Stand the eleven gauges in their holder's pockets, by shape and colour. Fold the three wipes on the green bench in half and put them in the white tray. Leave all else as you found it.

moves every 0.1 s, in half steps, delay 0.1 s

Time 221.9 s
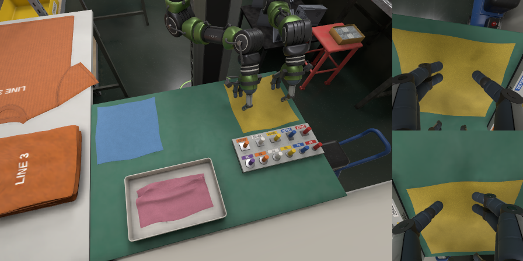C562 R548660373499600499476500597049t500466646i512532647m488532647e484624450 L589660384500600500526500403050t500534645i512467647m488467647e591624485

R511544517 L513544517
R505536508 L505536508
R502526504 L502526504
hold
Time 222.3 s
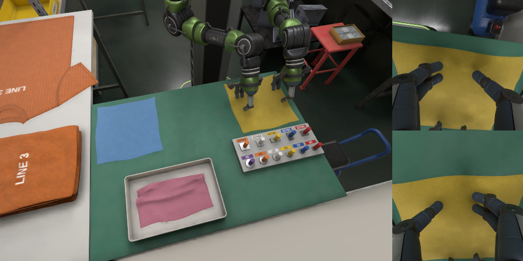C562 R550667376500600500475500597049t500466646i512532647m488532647e483624450 L592667386500600500526500403050t500534645i512467647m488467647e590623489

hold
hold
hold
hold
hold
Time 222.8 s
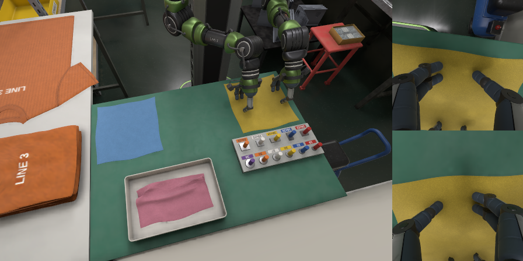C562 R550668376500600500475500597049t500466646i512532647m488532647e483624451 L592668386500600500526500403050t500534645i512467647m488467647e591623489

R498500500 L498500502
hold
hold
R498500502 L498500500
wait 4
R500502502 L498502502
R500504502 L498504502
R500508502 L500506502
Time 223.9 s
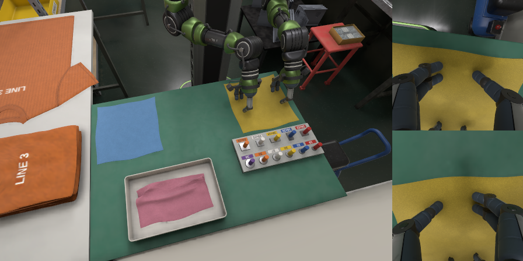C562 R550669376500600500475500597049t500466646i512532647m488532647e483624451 L592668386500600500526500403050t500534645i512467647m488467647e591623489

R498508502 L500508502
R498508502 L500508502
L500510502
Rm500501500
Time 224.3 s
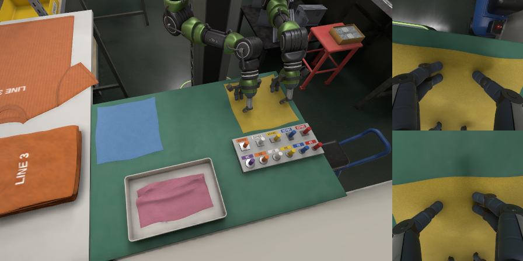C562 R550669376500600500475500597049t500466646i512532646m488532647e483624451 L591669386500600500526500403050t500534645i512467646m488467647e591623489

Ri500501500 L500508502
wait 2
Rt500505500i500496501m500496501 Lt500495500i500505500m500505500
R500506502502500500500
Rt500505500m500495500
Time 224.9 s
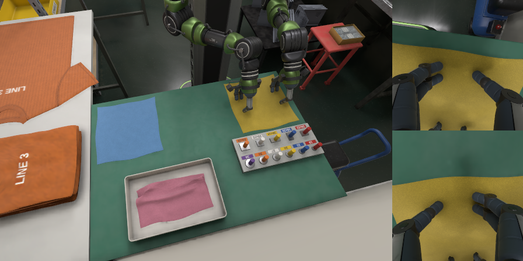C562 R550669376500600500475500597048t500467646i512532646m488532647e483624451 L591669386500600500526500403049t500533645i512468646m488468646e591623489

R500508500t500506500i500495500m500495500 Lt500495500m500505500
Ri500494500m500494500 L500506500t500495500i500505500
Rt500503500i500499500m500495500 Lt500499500i500500501m500501500
Rt500500499m500495500 Lt500494498i500504499m500506499
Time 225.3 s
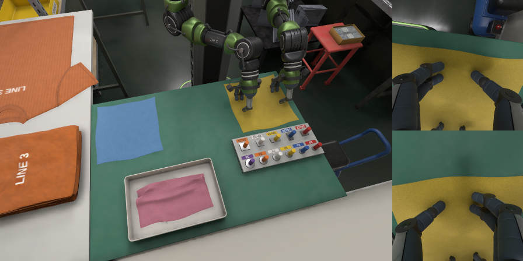C562 R550669376500600500475500597042t500470646i512532647m488527647e483624450 L591669386500600500526500403045t500531646i512470646m488468647e591623489

R498508502m500494500 L500508500t500487497i500508498m500511498
Lt500484495i500512497m500514497
Rm500494500 Lt500488497m500514498
Lt500492498i500509499m500515498
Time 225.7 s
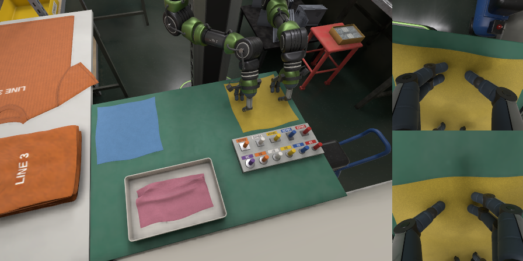C562 R550669376500600501475499597040t500470645i512531647m488523647e483624450 L591670387500600501526501403023t500517642i512480644m488473645e591623489

Rt500503500i500497500m500497499 Lt500494499i500506499m500513498
R500500498500500500500t500509498i500493498m500492497 L500500500500500500500t500503505i500499503m500495502
Rt500514496i500488497m500488496 L500500500t500504505i500499503m500493502
Rt500514496i500487497m500488497 Lt500503504i500500503
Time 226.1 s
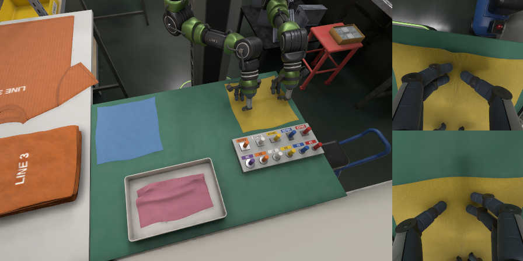C562 R550669376500600501475499597031t500475644i512528646m488519645e483624450 L591669387500600501526501403017t500515644i512483645m488479645e591624489

Rt500510497i500490498m500491498 Lt500497501i500502501m500494501
Rt500507499i500493499m500493499 Lt500496500i500504500
Rt500506499i500494499m500494499 Lt500495500i500505500
Rt500505500i500495500m500495500 Lt500495500
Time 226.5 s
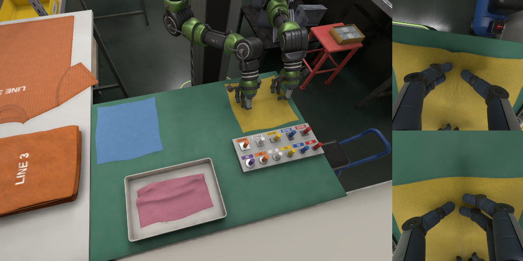C562 R550669375500600501475499597007t500488641i512515643m488508643e483624450 L591669386500600501526501403018t500513645i512483647m488472646e591624489

R500500502t500495505i500502503m500503504 Lt500495500i500501500
Rt500495505i500502503m500503504 Lt500494500
Rt500497504i500500503m500501503 Lt500494500
Rt500502501i500497501m500497501 Lt500494499i500500499
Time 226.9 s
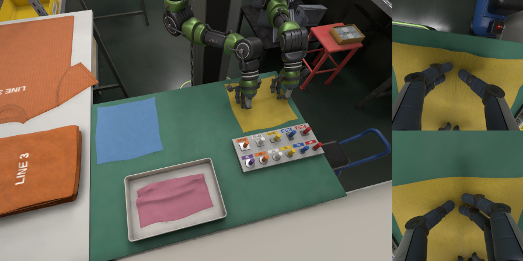C562 R550669376500600501475499597009t500486645i512515646m488508646e483624450 L591669386500600500526500403015t500509646i512483647m488472646e591623489

Rt500504500i500496500m500495500 Lt500493499i500501500
Rt500505500i500494500m500494500 Lt500493497i500505499m500504500
Rt500505500i500495500m500494500 Lt500489494i500509497m500509498
Rt500505500i500495500m500499499 Lt500485492i500513496m500513497
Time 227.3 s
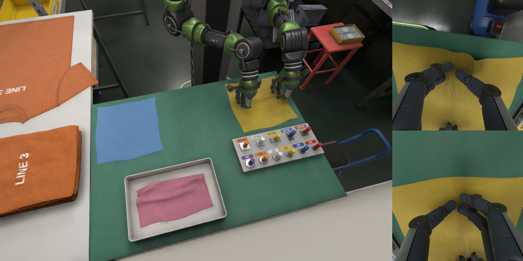C562 R550669376500600501475499597000t500491645i512510647m488505648e483624450 L591669386500600500526500403005t500502645i512486646m488474646e591623489

Rt500505500i500494500 Li500511496
Rt500505500i500494500
Rt500505500i500494500 Li500508497m500505499
Rt500504498i500495498m500496499
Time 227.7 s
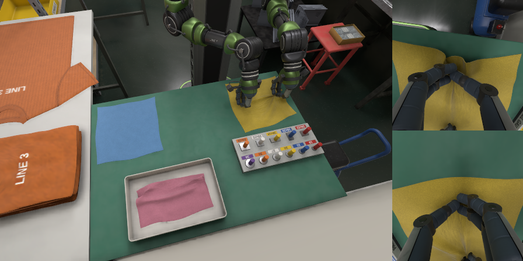C562 R550669376500600501475499597000t500495646i512507648m488506647e483624450 L591670387500600501526501403000t500496641i512490645m488482644e591623489

Rt500509495i500490496m500490497 Lt500493496i500509497
Rt500514492i500486493m500485494
hold
Rt500513493
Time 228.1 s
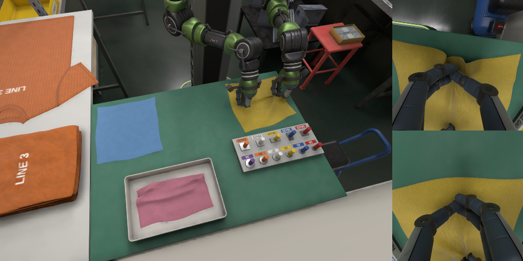C562 R550669376500600501475499597000t500498644i512504646m488503646e483624450 L591670387500600501526501403000t500496641i512491645m488483644e591623489

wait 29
R500496502 L500498500
R500494502 L500496500
R500490502 L500492500
R500486502 L500490502m500504499
R498484502 L500484502
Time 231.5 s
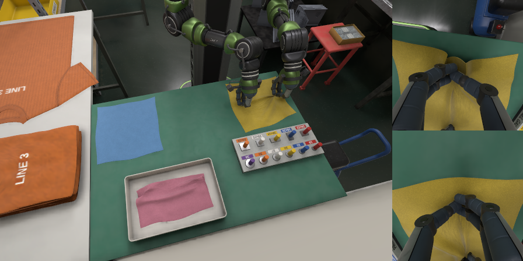C562 R550668376500600501475499597000t500498644i512503646m488503646e483624450 L591669386500600501526501403000t500496641i512491645m488483644e591624489

R498484502 L498482502
R498488500 L498480502
R500490500t500499500i500499499m500499499 L498480502
Rt500498501i500500499m500501500 L500482502
